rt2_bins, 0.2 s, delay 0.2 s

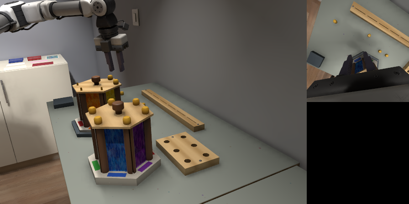R 685 159 169, 12 10 -99, 77 -64 2, 33. Base. Camera 551 -798 388, 25 90 -35, 96 -29 -5

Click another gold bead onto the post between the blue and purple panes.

0 135 159 115 121 133 146 178 128 128 128
